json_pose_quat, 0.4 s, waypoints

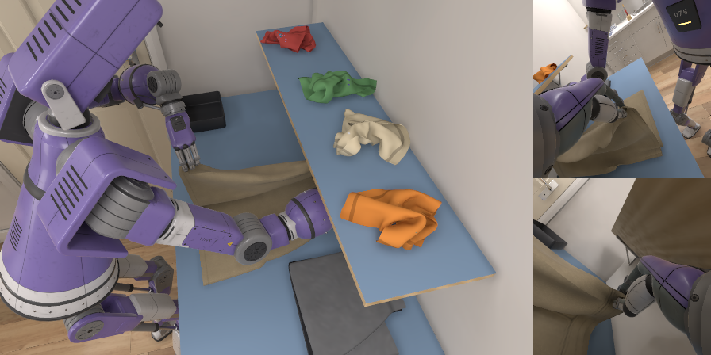R 651 -188 905, 47 48 -74, 37 66 66, 1, tips 17 30 123, 21 47 124, 4 45 125, -12 47 122. L 282 29 985, -3 -9 -100, 30 95 -10, 0, tips 18 -57 121, 22 -72 125, 4 -67 125, -12 -64 121. Base. Camera 26 -640 1700, 41 50 -76, 75 -66 -3
{"right": {"position": [0.651, -0.188, 0.905], "rotation": [0.166, 0.266, 0.895, 0.317], "gripper": 0.001, "thumb": [0.017, 0.030, 0.123], "index": [0.021, 0.047, 0.124], "middle": [0.004, 0.045, 0.125], "ring": [-0.012, 0.047, 0.122]}, "left": {"position": [0.282, 0.029, 0.985], "rotation": [0.008, -0.151, -0.987, 0.048], "gripper": 0.000, "thumb": [0.018, -0.057, 0.121], "index": [0.022, -0.072, 0.125], "middle": [0.004, -0.067, 0.125], "ring": [-0.012, -0.064, 0.121]}, "base": [0.000, 0.000, 0.000]}

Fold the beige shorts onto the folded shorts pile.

{"right": {"position": [0.644, -0.203, 0.893], "rotation": [0.164, 0.263, 0.899, 0.308], "gripper": 0.000, "thumb": [0.020, 0.068, 0.105], "index": [0.018, 0.025, 0.112], "middle": [0.006, 0.035, 0.118]}, "left": {"position": [0.265, -0.009, 0.956], "rotation": [0.003, -0.199, -0.980, 0.019], "thumb": [0.021, -0.085, 0.102], "index": [0.020, -0.050, 0.119], "middle": [0.004, -0.054, 0.120], "ring": [-0.012, -0.065, 0.122]}}
